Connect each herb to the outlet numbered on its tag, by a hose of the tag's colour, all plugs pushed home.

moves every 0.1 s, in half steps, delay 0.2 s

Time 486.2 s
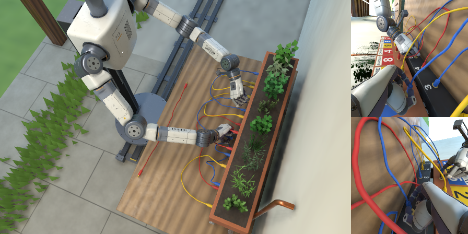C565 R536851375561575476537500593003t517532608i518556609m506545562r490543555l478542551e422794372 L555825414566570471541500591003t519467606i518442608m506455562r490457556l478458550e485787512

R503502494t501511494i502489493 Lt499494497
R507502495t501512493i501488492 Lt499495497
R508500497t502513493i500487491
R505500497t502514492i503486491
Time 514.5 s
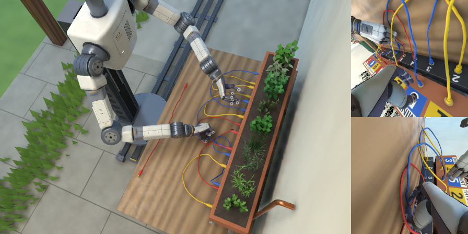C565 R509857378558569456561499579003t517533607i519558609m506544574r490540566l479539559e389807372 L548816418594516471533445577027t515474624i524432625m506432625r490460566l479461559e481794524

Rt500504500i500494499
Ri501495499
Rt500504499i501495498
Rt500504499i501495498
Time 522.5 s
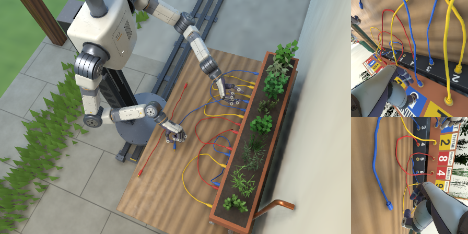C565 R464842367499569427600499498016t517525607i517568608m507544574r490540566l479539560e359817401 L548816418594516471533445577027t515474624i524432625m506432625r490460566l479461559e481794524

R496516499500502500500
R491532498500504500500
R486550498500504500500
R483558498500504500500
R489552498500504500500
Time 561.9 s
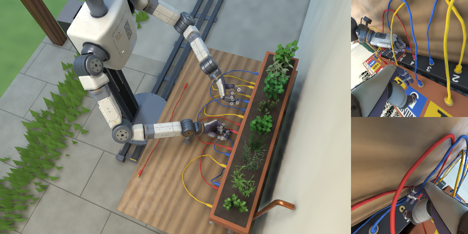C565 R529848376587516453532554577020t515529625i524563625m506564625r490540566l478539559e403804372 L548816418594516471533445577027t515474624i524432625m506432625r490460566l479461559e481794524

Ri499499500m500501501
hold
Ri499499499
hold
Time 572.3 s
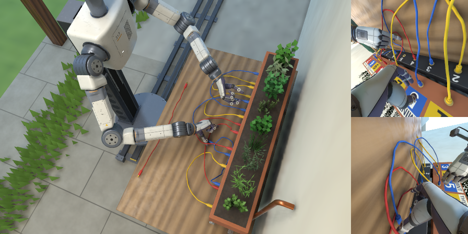C565 R511851381560572464551500586066t515492624i515601625m506544574r490540566l478538560e392802367 L548816418594516471533445577027t515474624i524432625m506432625r490460566l479461559e481794524

R501492499i500490490
R501492499i501488484
R500492500t500499497i501489484
R500492500t500505493i501491491
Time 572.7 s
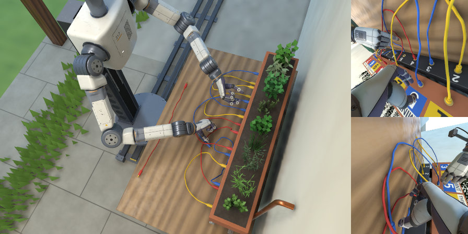C565 R511849381560572464551500586044t515504625i515582617m506544574r490540566l478538560e392802366 L548816418594516471533445577027t515474624i524432625m506432625r490460566l479461559e481794524

R500492500t500511486i500497497
R500492500t501511484i501494500
R500494494t501509488i501495500
R499496489500502497500t501509494i501495500
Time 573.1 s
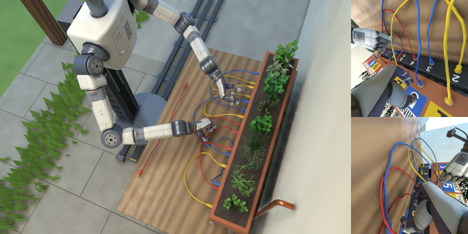C565 R511848381560572464551500586030t516515612i516574608m506544574r490540566l478538560e392801366 L548816418594516471533445577027t515474624i524432625m506432625r490460566l479461559e481794524

R500500482498504496500t501507499i500499500
R500502479498504496500t499500500i500496499m500500499r500500499l501501499
R501502474497504497500t500499500i500499500m500499500r500501500
R501500474497506497500t500501500
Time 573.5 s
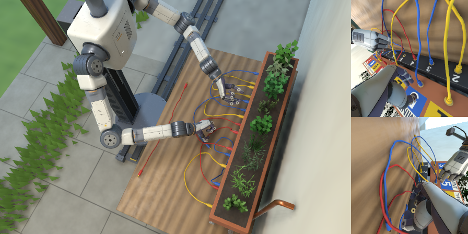C565 R511847378561570463553500585019t517523607i517570608m506544574r490540566l478539560e391801365 L548816418594516471533445577027t515474624i524432625m506432625r490460566l479461559e481794524

R502500477497506495500t501504499m500500501
R502502477497504495500t500502499i500497499m500501500r500500499
R500502479497504497500t500502500i500500499r500499500
R501500484i500501500
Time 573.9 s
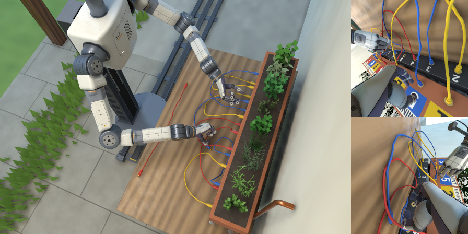C565 R511847373561567459556500583017t517524606i517568608m506544574r490541566l479539559e390801365 L548816418594516471533445577027t515474624i524432625m506432625r490460566l479461559e481794524

hold
R500500497
Rm500499500
hold
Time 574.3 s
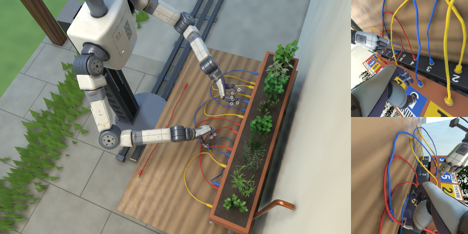C565 R511847370561567458557500582016t517525607i517569608m506543574r490540566l479539559e390800364 L548816418594516471533445577027t515474624i524432625m506432625r490460566l479461559e481794524

hold
R497502492501504499500
R491506484501510499500
R486510474500514500500
R486508471499516499500
R486508474500514500500
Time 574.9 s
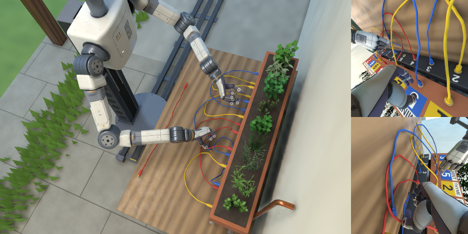C565 R510848368559567455561499580016t517525607i517569608m506543574r490540566l479539559e389801365 L548816418594516471533445577027t515474624i524432625m506432625r490460566l479461559e481794524

R489508479500512500500
R494504486
hold
R499500499
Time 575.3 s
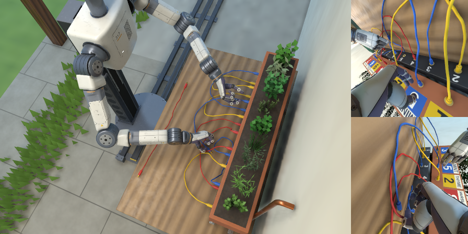C565 R507850363555567450568499574016t517525607i517569608m506543574r490540566l479539559e386803367 L548816418594516471533445577027t515474624i524432625m506432625r490460566l479461559e481794524

hold
hold
hold
R501506499500508500500t500502499i500499499
R504512496500516500500t501505498i501495498m500500498r500501498l500500499
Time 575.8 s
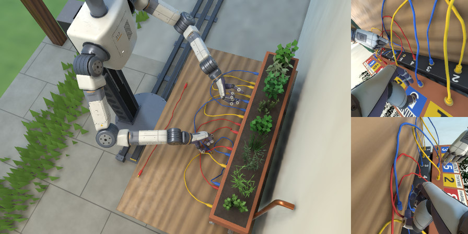C565 R507850362555567450568500573016t517525607i517569608m506543574r490540566l479539559e385804368 L548816418594516471533445577027t515474624i524432625m506432625r490460566l479461559e481794524

R503522497500518500500t500502500i500498500m500501500r500501500l500499500
R503526494500518500500t500502500i500497500r500500499
R500530497500512500500i500500501m500500501
R500526497t501498500i500501500r500500501
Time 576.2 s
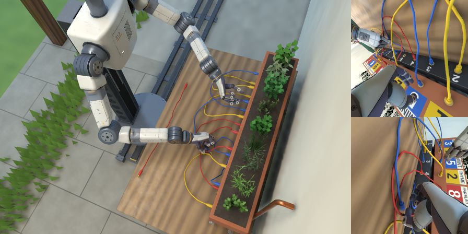C565 R507853361549567444576499565011t517529606i517566607m506544573r490540565l479539559e386810376 L548816418594516471533445577027t515474624i524432625m506432625r490460566l479461559e481794524

R499516499t501496501i499503501r500500501
R499510499t502495501
R496506499t503495502
R494504497t503495502
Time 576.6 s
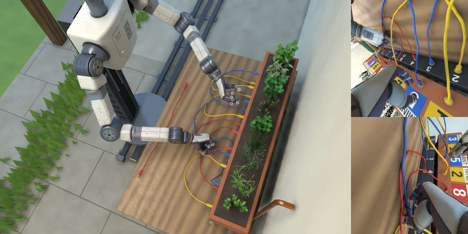C565 R508856361548566442577500563013t515528605i517568608m506543574r490540566l479538559e387811378 L548815418594516471533445577027t515474624i524432625m506432625r490460566l479461559e481794524

Rt504502502i501495500
Rt503503501
Ri501495500
Rt502502500i500495500
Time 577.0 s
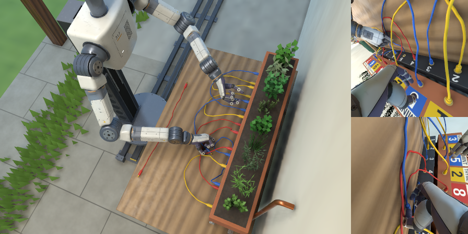C565 R507856361548566442577500563010t515529606i518565608m506543574r490540566l479538559e386811378 L548815418594516471533445577027t515474624i524432625m506432625r490460566l479461559e481794524

Ri500495500
Rt502501501i500495500
Rt502497501i500495500
Ri501495500
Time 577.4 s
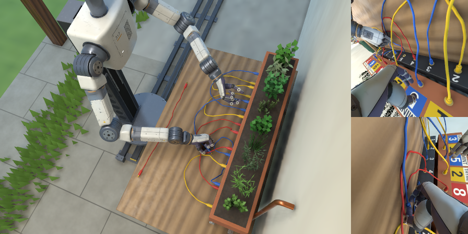C565 R507856361547566442577500563004t515532606i518559608m506543574r490540566l479538559e386811378 L548815418594516471533445577027t515474624i524432625m506432625r490460566l479461559e481794524

Ri501495499
Rt502499500i500499499
Rt503505498i501496497r500500499l500501500
Rt503509496i501492495m500500497r500500497l501501498
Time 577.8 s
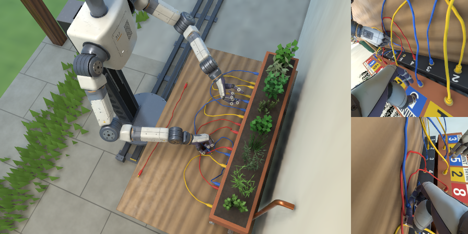C565 R507856361548566442577500563004t515530606i519555608m506543574r490540566l479538559e386811378 L548815418594516471533445577027t515474624i524432625m506432625r490460566l479461559e481794524

R499504499t504512495i502489493
Rt503511495i503487493m500500497r500500497l501501497
Rt503511494m500500497r500500497
Rt503511494i502486492m500500497l500500498
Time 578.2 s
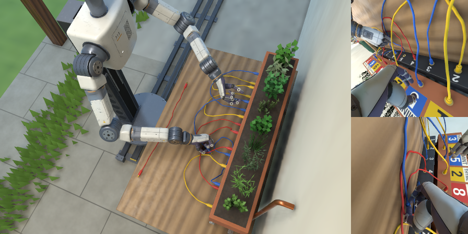C565 R507856360548566442577499563002t516533607i520556609m506543571r490540563l479540557e386811378 L548815418594516471533445577027t515474624i524432625m506432625r490460566l479461559e481794524

Rt503512494m500500497r500500497l500500498
hold
Rt503512493m500500497r500501497l500501498
hold
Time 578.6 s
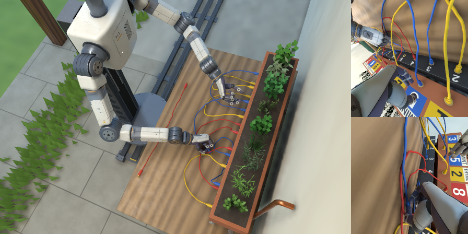C565 R507856361548566442577499563002t516533607i518556609m507543567r490540560l479540554e386811378 L548815418594516471533445577027t515474624i524432625m506432625r490460566l479461559e481794524

Ri503486492m500500497r500501498l500501498
hold
hold
Ri503485491m500501499r500501499l500501499
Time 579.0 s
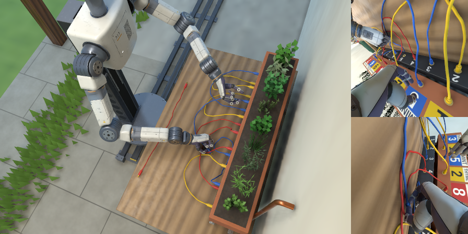C565 R507856361548566442577499563002t516533607i518556609m507543564r490541557l478541552e386811378 L548815418594516471533445577027t515474624i524432625m506432625r490460566l479461559e481794524

hold
hold
Rt502511494i502487492
Rt502505497i501495496m500499505r500499502l500499501
R497508500t501499499i499505498m500499509r500499507l501498504
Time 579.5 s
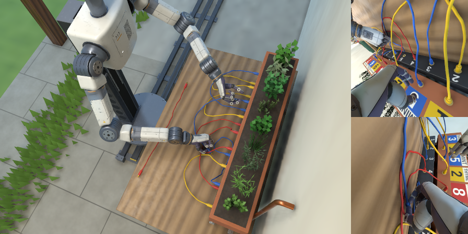C565 R507856361548566442577499563002t516533607i519556609m507544563r490542556l478542551e386811378 L548815418594516471533445577027t515474624i524432625m506432625r490460566l479461559e481794524

Rt501496500i498508498m500500508r500499505l501498505
Rt502495500i498508499m500500506
Rt503495501r500500502
Ri499501500l500500502
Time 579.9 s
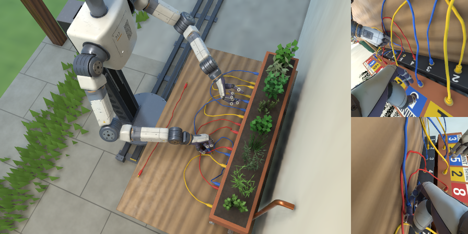C565 R507857360548567442577500563004t515533606i519560607m507543571r490541562l479540555e386811378 L548816418594516471533445577027t515474624i524432625m506432625r490460566l479461559e481794524

Rt504497501r500500502
Rr500500502l500500502
Rt504498501
Rr500500502
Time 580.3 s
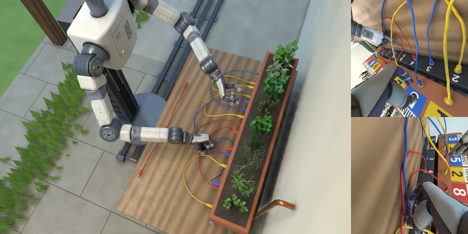C565 R507857361548566442577500563009t516530606i518565607m507543574r490541564l479540558e386811378 L548815418594516471533445577027t515474624i524432625m506432625r490460566l479461559e481794524

R499506499l500499501
R500508497t502503501i501495500
R500510497t501504501
Ri501495500
R500506500t501502500i500495500
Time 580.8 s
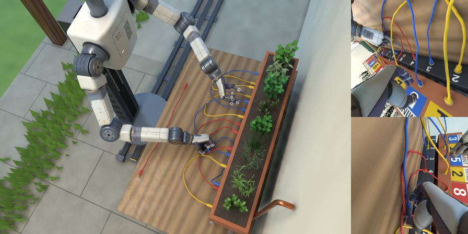C565 R507857360548566442577500563008t517530606i518564608m507543574r490541566l478539559e386811377 L548815418594516471533445577027t515474624i524432625m506432625r490460566l479461559e481794524

Rt502497500i500499500
Rt502502498i501495498m500500499r500500499l501500499
Rt503508496i502491495m500500497r500500497l501500497
Rt503511495i502489494
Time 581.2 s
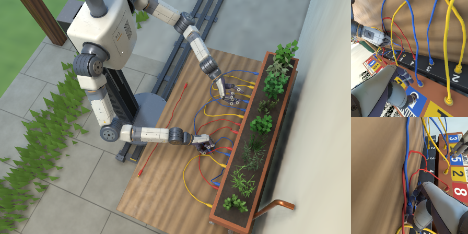C565 R507857360548566442577499563003t516533606i518559608m507543574r490541566l478539559e387811377 L548815418594516471533445577027t515474624i524432625m506432625r490460566l479461559e481794524

Ri502489494m500500497r500500497l501500497
Rt503511495i502488494m500500497r500500497l501500497
Rm500500497
Rm500500497r499500497l500500498
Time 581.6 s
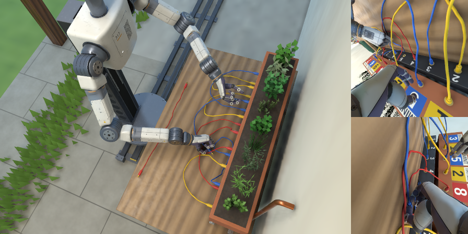C565 R507857360548566442577499563002t516534605i519559608m507543571r491540563l479539556e387811377 L548815418594516471533445577027t515474624i524432625m506432625r490460566l479461559e481794524

hold
Rm500500497r500500497l500501498
hold
R499502501
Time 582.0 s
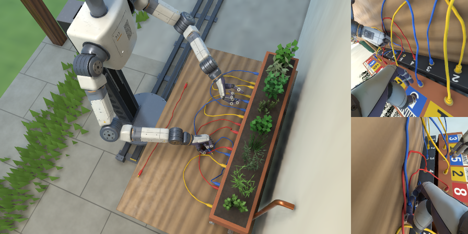C565 R507857360548566442577499563002t516534606i519559608m507543567r490540560l479539554e387810377 L548815418594516471533445577027t515474624i524432625m506432625r490460566l479461559e481794524

R499494504499496501500m500501498r500501498l500501499
R499482510500490500500
R502470515500484500500
R512466519500478500500t502510495i502489494m500501499r499501499l500501499e507470456
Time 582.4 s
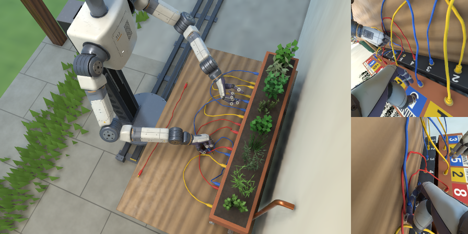C565 R507856361548567443576500565002t516534606i519558608m507544564r491541557l479541552e386810377 L548816418594516471533445577027t515474624i524432625m506432625r490460566l479461559e481794524

R527468524500470500500t501507497i501492496e525456445
R538476523500464500500t501505498i501494497r499502499e542442438
R544484520501464501500t501507497i500492496
R549492517501466501500t501508496i501491495
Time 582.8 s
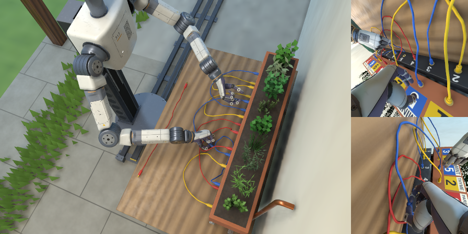C565 R511850366558566452564500577003t517534606i519558608m507545563r490542556l478542551e388804368 L548815418594516472533445577027t515474624i524432625m506432625r490460566l479461559e481794524

R555498514500468500500t501507497i501492496
R556502521501474499500t500506498i501494497
R551504533501484499500
R539506535500492500500t500506497
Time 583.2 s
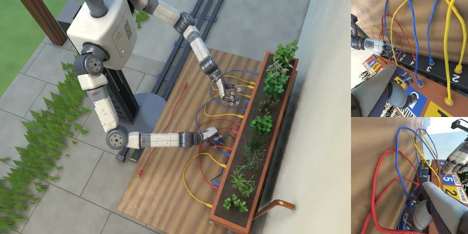C565 R522849370567567467543501590003t518534607i518558608m507545563r490543556l478542551e401794361 L548815418594516472533445577027t515474624i524432625m506432625r490460566l479461559e481794524

R528506528
R517504518
R509500508
hold
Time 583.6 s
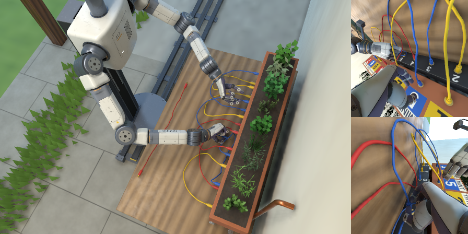C565 R530850376569567471539500592003t517533607i518558608m507545563r490543556l478542551e411796367 L548815418594516472533445577027t515474624i524432625m506432625r490460566l479461559e481794524

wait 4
R499502499
hold
hold
hold
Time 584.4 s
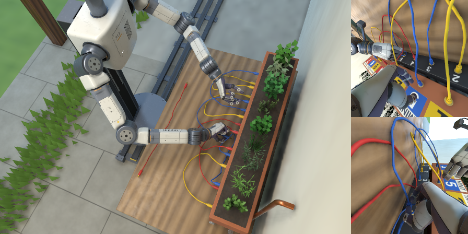C565 R530850376569567471539500592003t517533607i518558608m507545563r490543556l478542551e411796367 L548815418594516471533445577027t515474624i524432625m506432625r490460566l479461559e481794524

R492502503
R481502507
R469502510
R465502512
R461504511
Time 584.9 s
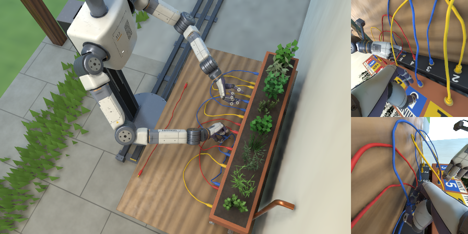C565 R528850377569567471539500592003t517533607i518558608m507545563r490543556l478542551e409796366 L548816418594516471533445577027t515474624i524432625m506432625r490460566l479461559e481794524

R462502512
R467502510
R474502509
R485500505
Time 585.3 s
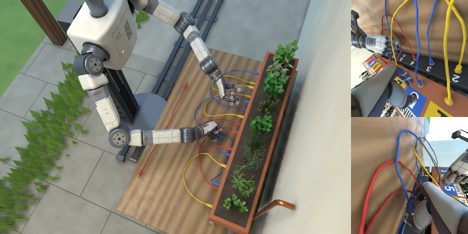C565 R520851380569567471539500592003t517533607i518558608m507545563r490543556l478542551e400796363 L548816418594516471533445577027t515474624i524432625m506432625r490460566l479461559e481794524

R496500502
hold
hold
R496490496
